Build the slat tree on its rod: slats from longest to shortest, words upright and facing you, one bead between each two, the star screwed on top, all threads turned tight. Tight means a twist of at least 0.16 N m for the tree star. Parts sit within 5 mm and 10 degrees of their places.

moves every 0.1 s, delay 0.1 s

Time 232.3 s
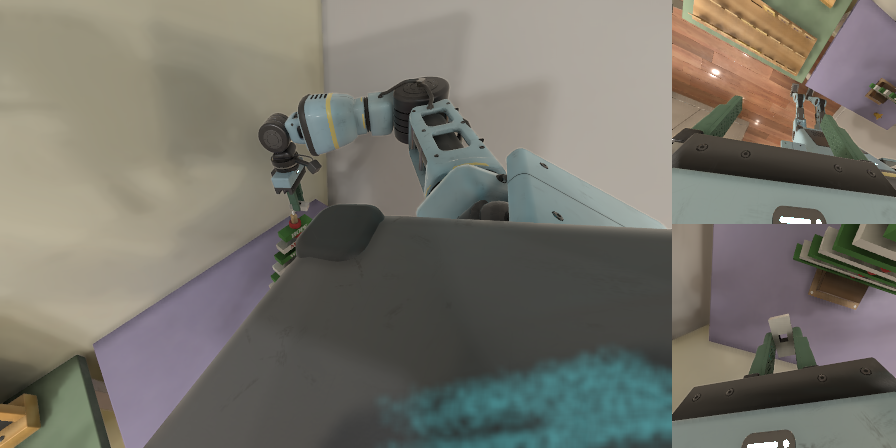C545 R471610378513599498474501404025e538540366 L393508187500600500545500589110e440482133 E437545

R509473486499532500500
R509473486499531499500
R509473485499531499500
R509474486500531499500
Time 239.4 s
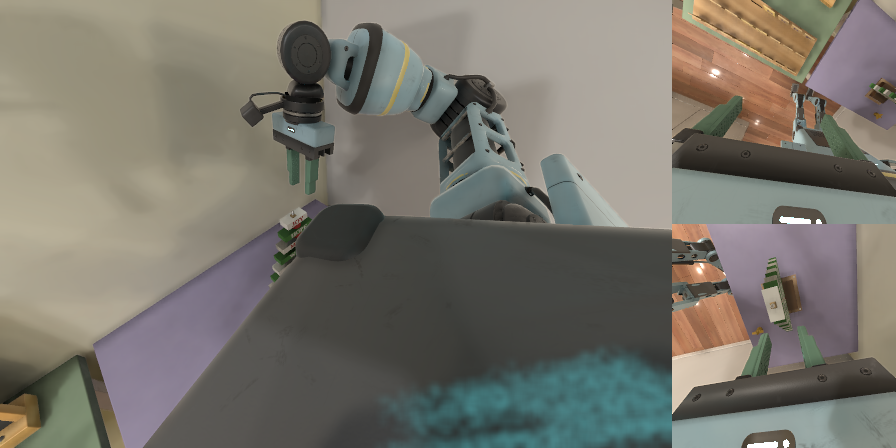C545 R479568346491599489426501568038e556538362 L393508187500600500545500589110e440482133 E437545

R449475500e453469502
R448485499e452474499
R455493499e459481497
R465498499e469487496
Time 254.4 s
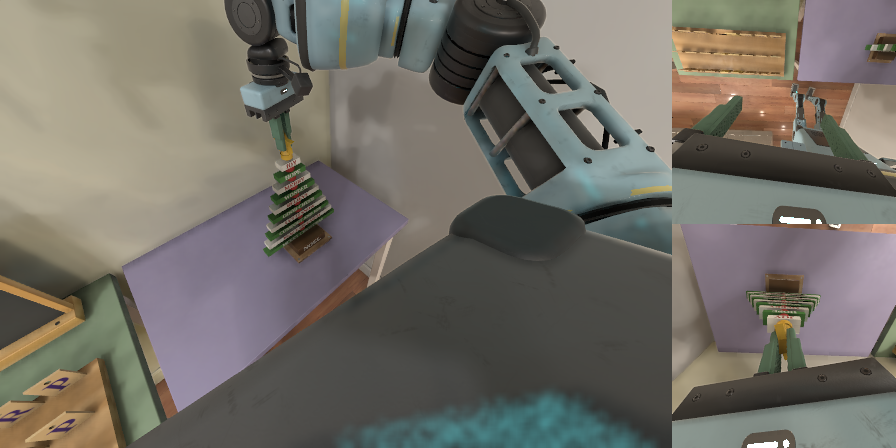C551 R470571362501600500441501419009e542522338 L386505245500600500583500555110e400480175 E467550

R500500500499552500500
R499500500499552500500
R499500499499552500500
R499500499499552500500e499494498
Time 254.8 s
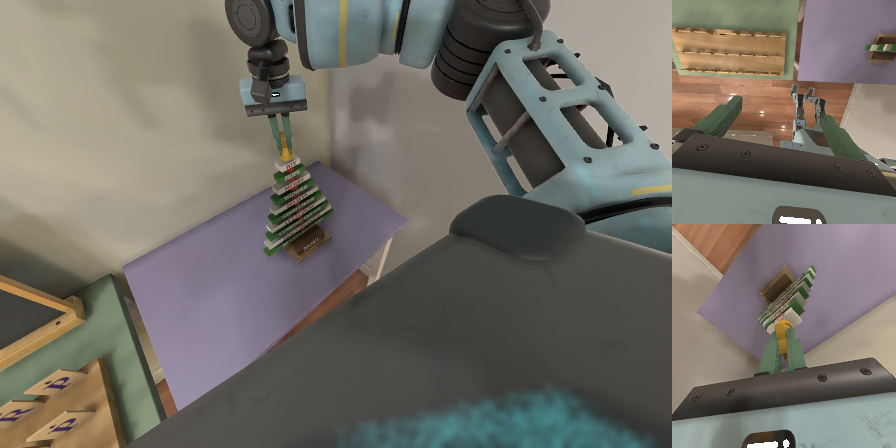C551 R470572363501600500401501484009e542520337 L385506245500600500583500555110e400480175 E467550

R500500499499552500500
R500500499499552500500
R499500500499551500500e499493497
R499500500499548500521
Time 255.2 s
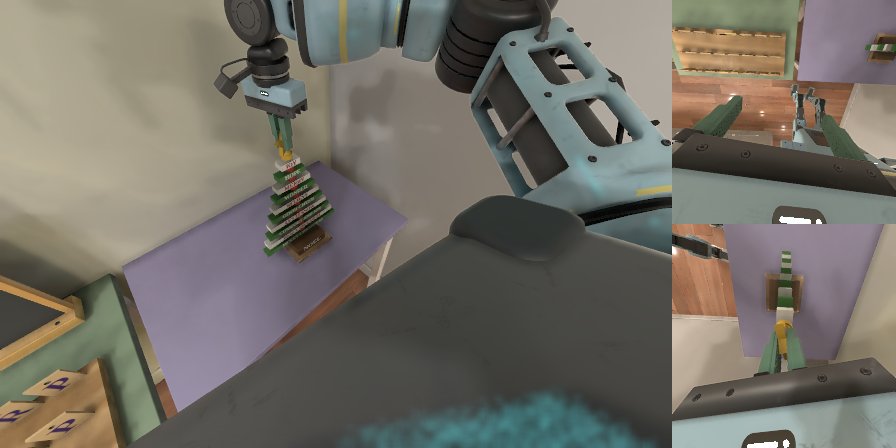C551 R470571362501600500419501558009e542517336 L386505245500600500583500555110e400480175 E467550

R499500499500530500500
R500500500500511501500
hold
R501500500499496500534
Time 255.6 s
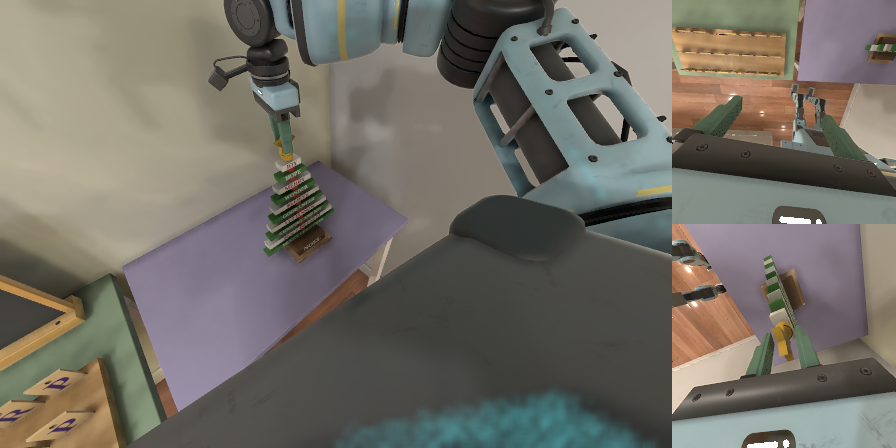C551 R470571363501600500445500584030e542516336 L386506245500600500583500555110e400480175 E467550

R500501500500478500500
R500500500500459500500e501503501
R500500500500450500500
R500500500500448500500
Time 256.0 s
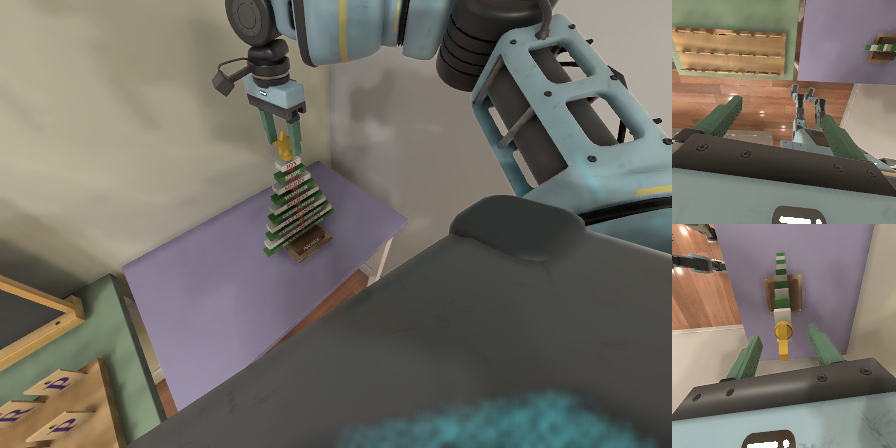C551 R470571362501600500416501554064e542517336 L386506245500600500583500555110e400480175 E467550

R500501500500448500500e500506502
R500500500500448500500
R500500500500448500500
R500501500500448500500e500506502
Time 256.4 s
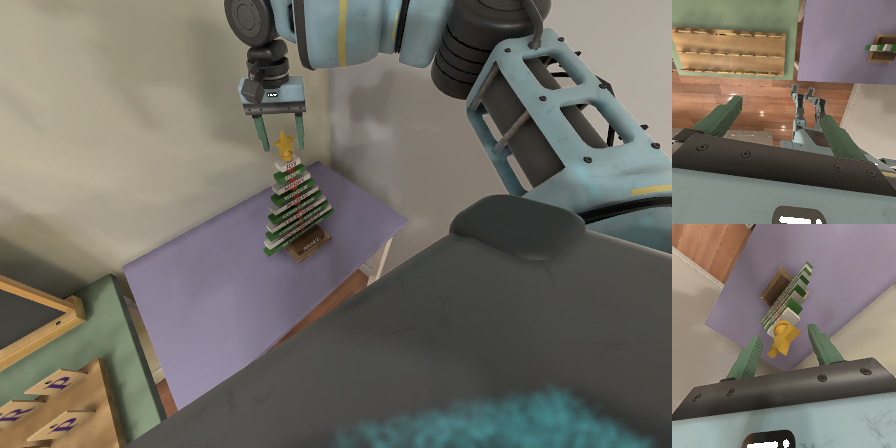C551 R469572362501600500402501479064e542520337 L385506245500600501583500555110e400480175 E467550

R500500501500448501500
R500499500500448501500e501502501
R500500500500448500500
R500500500501448500500
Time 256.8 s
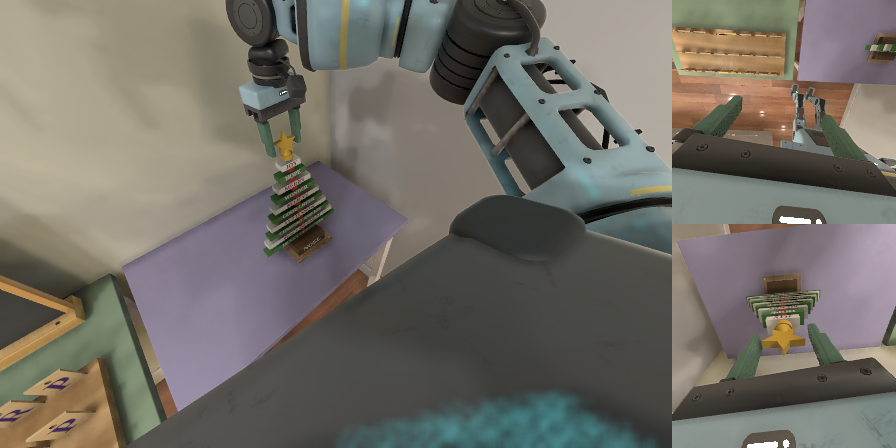C551 R470571362501600500446500416064e542522338 L386506245500600500583500555110e400480175 E467550

R500500500500448500500e500504501
R500500500500448500466
R500500500500448500500
R500500500500452500500e499504501
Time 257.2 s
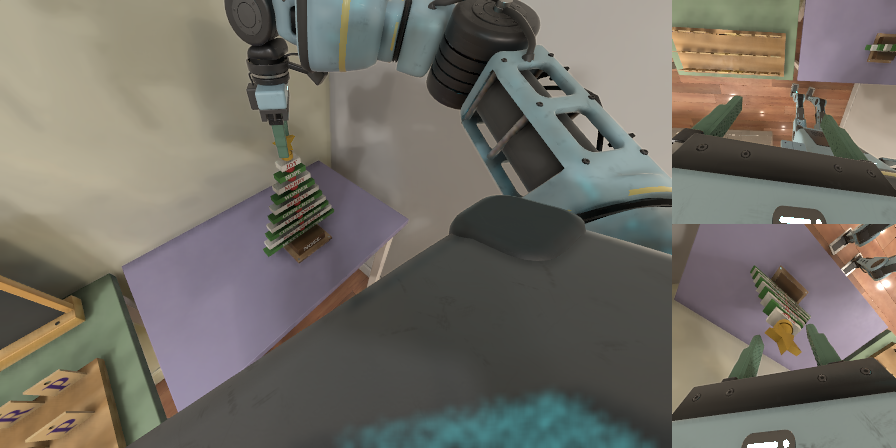C551 R470571362501600500522500402053e542523338 L386505245500600500583500555110e400480175 E467550

R500500500500470500500
hold
hold
R500500500500500500470 L500500500
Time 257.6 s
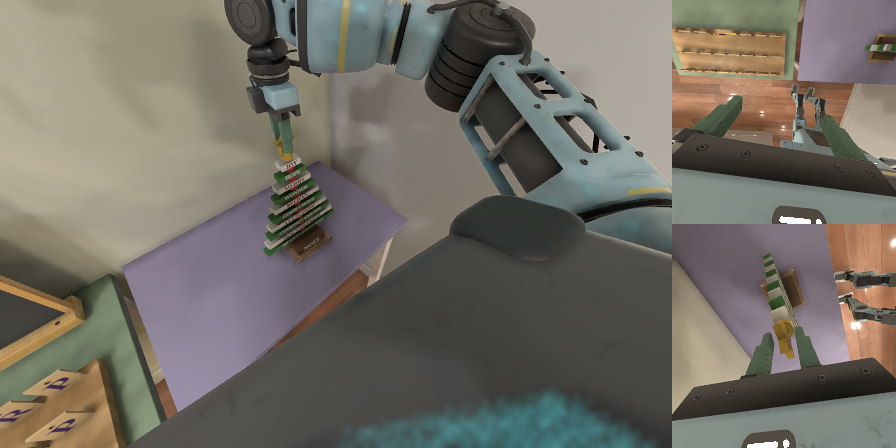C551 R470571362501600500555499417030e542525339 L386505245500600500583500555110e400480175 E467550

hold
hold
hold
R500500500500504500500
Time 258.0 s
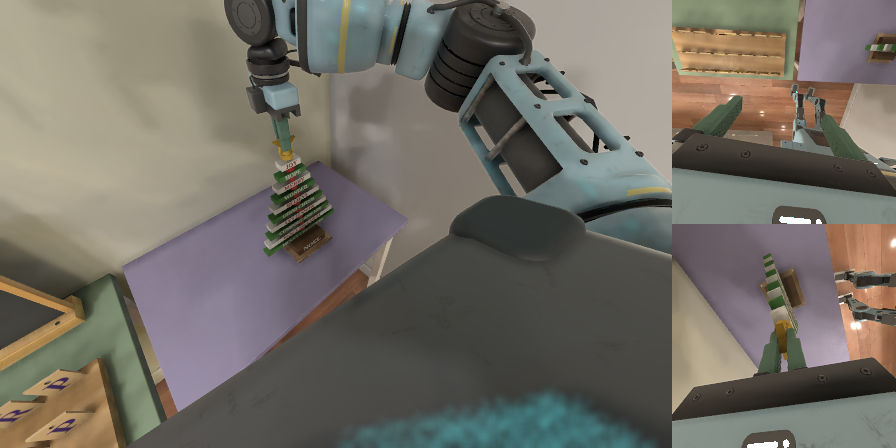C551 R470571362501600500555499417010e542525339 L386505245500600500583500555110e400480175 E467550

R500500500500522500500
R500500500500541500500e500496499
R500500500500550500500
R500500500500552500500e501493498
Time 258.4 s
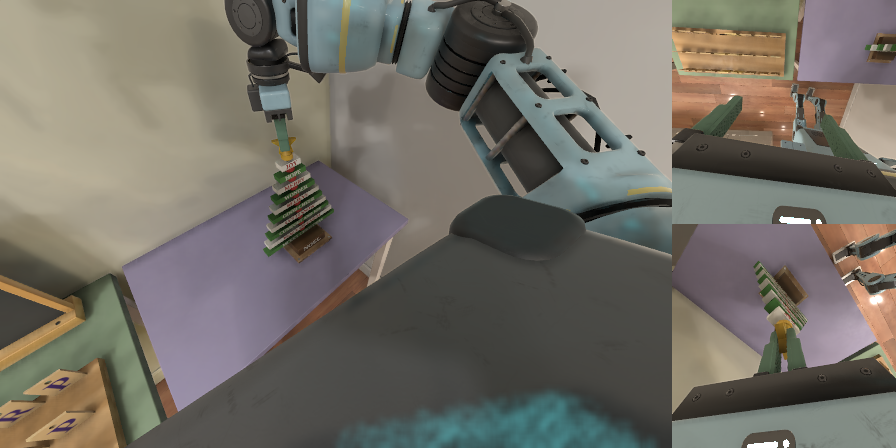C551 R470572362501600500517500401009e542524339 L386506245500600501583500555110e400480175 E467550

R500500500500552500500
R500500500500552500500
R500500500499552500500e499496499
R500500500499552500500
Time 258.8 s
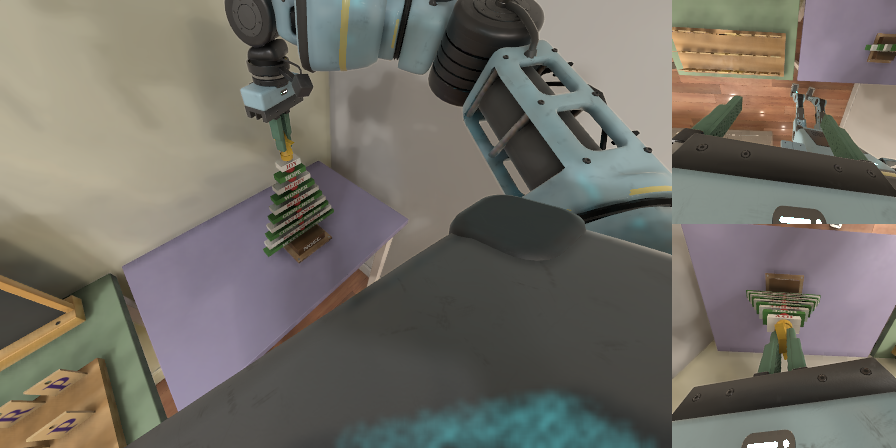C551 R470572362501600500442501419009e542522338 L386506245500600500583500555110e400480175 E467550

R500500499500552500500
R500500499499552500500e499493498
R500500500499552500500
R499500499499552500500
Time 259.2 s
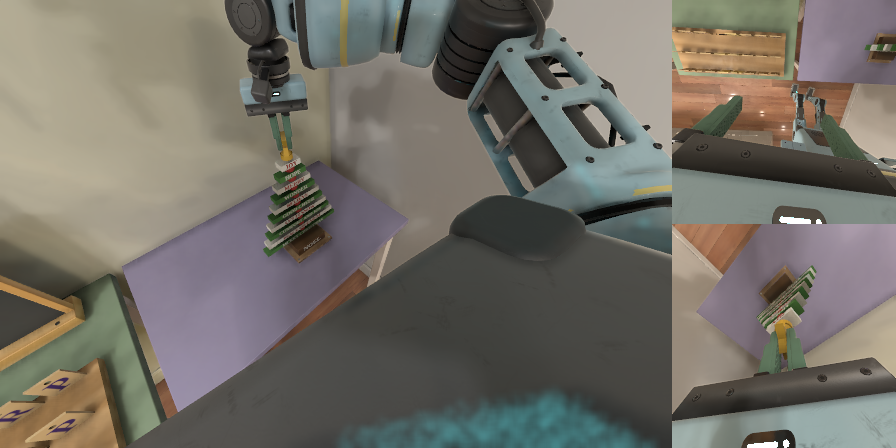C551 R470571362501600500401501484009e542520337 L386505245500600500583500555110e400480175 E467550

R499500499499552500500e499495498
R499500499499552500500
R500500500499552500500
R500500500499548500521e501493497
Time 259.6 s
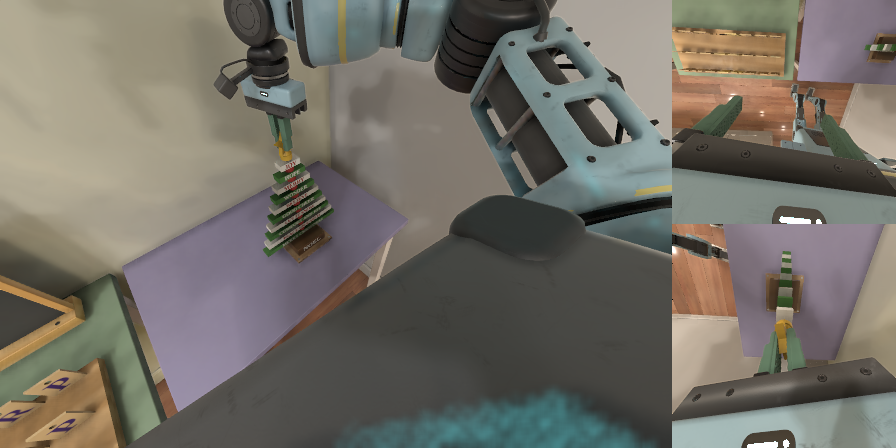C551 R470571362502600501419501558009e541517336 L386505245500600500583500555110e400480175 E467550

R499500500499530501500
R499500499500511500500
R501501500500502500500
R501500500500496500534
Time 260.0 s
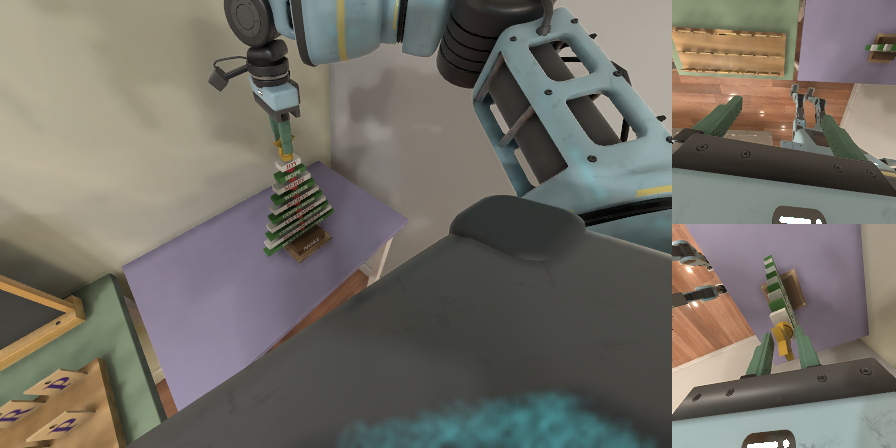C551 R469572362501600500445501584030e541515336 L386506245500600500583500555110e400480175 E467550

R500500501500478500500
R500500500500459500500
R500500500500450500500e501505502
R500500500500448500500
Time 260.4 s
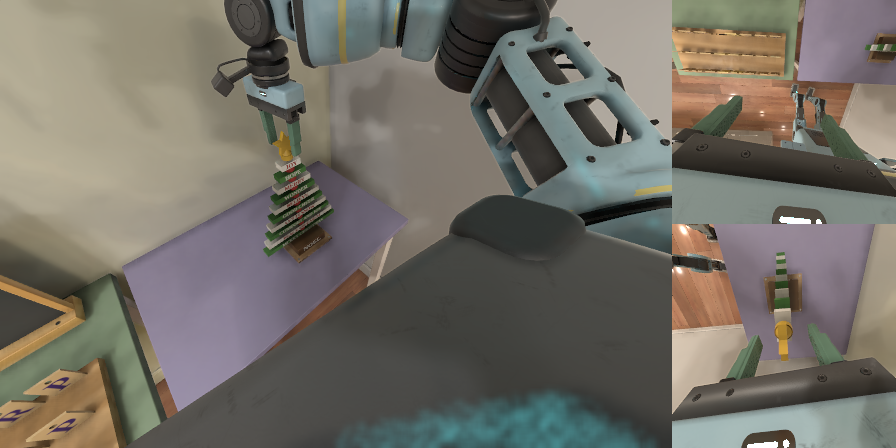C551 R470572362501600500416501554064e542517336 L386506245500600500583500555110e400480175 E467550

R500499500500448500500
R500500500500448500500e500506502
R500501500500448500500
R500500500500448500500e500503501
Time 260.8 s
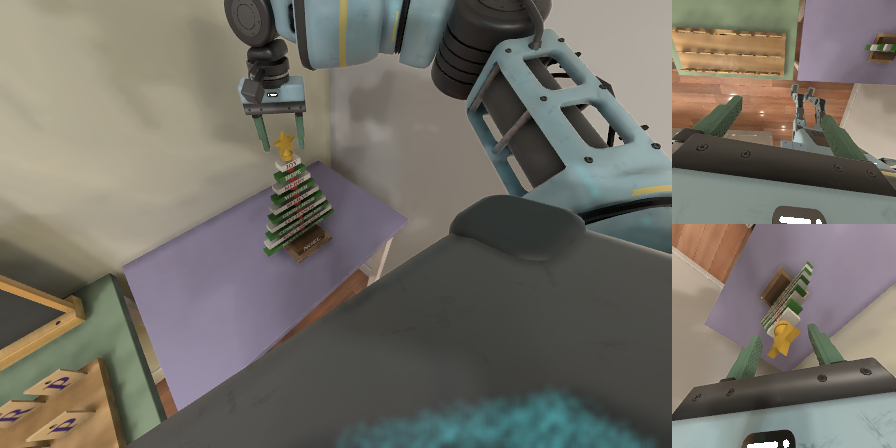C551 R469572362501600500402501479064e542520337 L386506245500600501583500555110e400480175 E467550

R500501500500448500500
R500499500500448501500
R500500500500448500500e501504501
R500501500500448500500
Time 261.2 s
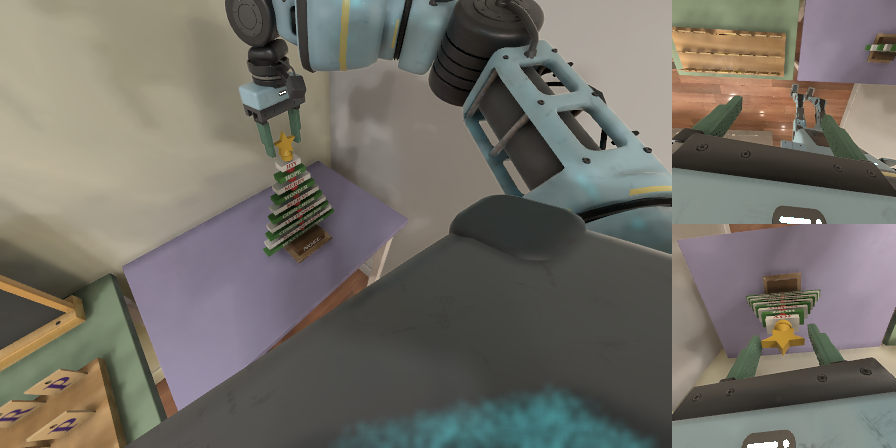C551 R470572362501600500446500416064e542522338 L385506245500600500583500555110e400480175 E467550

R500500500500448500500
R500500501500448500466e499504501
R500500500500448500500
R500500499500452500500e500501500
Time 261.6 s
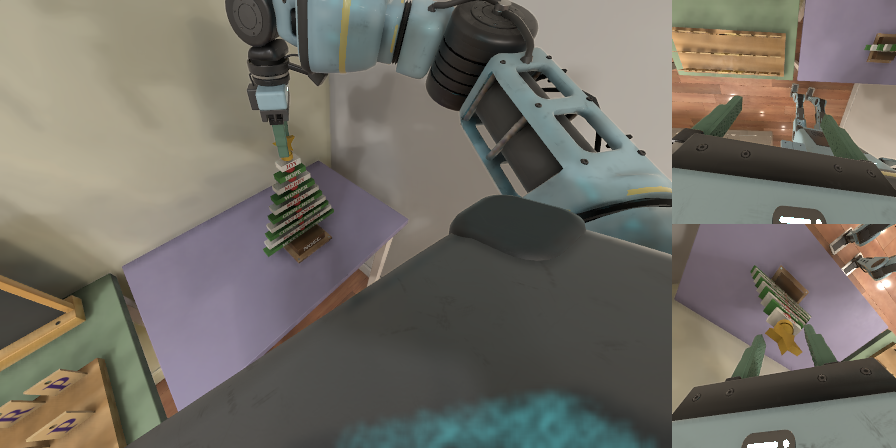C551 R470572363501600500521500402047e542524339 L386506245500600501583500555110e400480175 E467550

R500500500500470500500
R500499501500489500500
R500501500
R500500500500500500470
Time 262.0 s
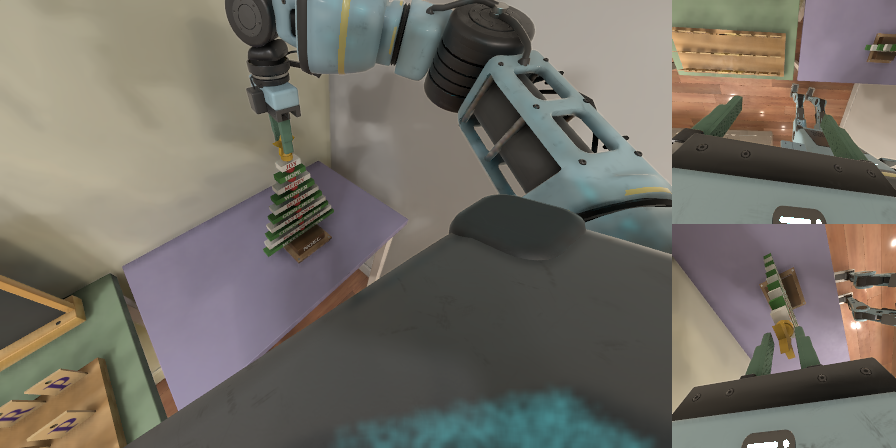C551 R470572363501600499555499417030e542525339 L385506245500600500583500555110e400480175 E467550

hold
hold
R500500500
hold
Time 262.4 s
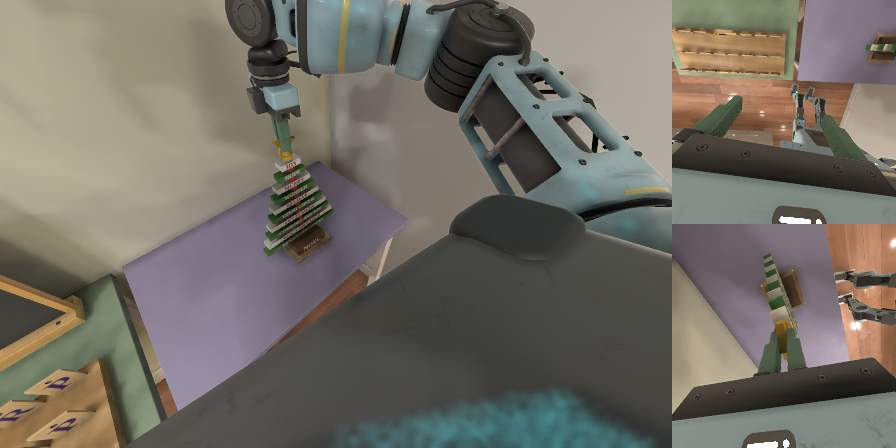C551 R470572363501600500555499417009e542525339 L385506245500600500583500555110e400480175 E467550

hold
R500500500500522500500
R500500500500544500500
R500500500500552500500e500495499
R500500500500552500500
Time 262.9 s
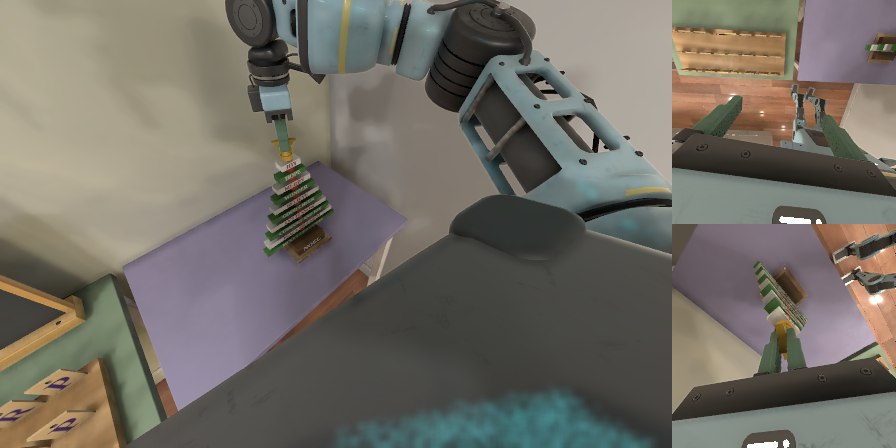C551 R470572363501600500516500401009e542525339 L385506245500600500583500555110e400480175 E467550

R500500500500552500500
R500500500500552500500e499495499
R499500500499552500500
R499500500499552500500e499494498
